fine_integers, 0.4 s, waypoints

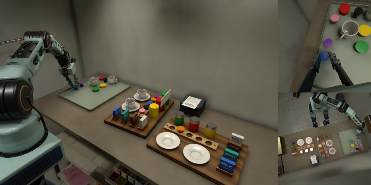R 588 528 826, 30 17 -94, 49 -87 0, 34. Base. Camera -110 -559 1424, 71 52 -49, 58 -81 -1
58761,52844,82646,-29154,-7555,-5142,3370,0,0,0

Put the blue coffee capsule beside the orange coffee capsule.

58761,52844,84046,-29150,-7555,-5148,3138,-21,-17,-6
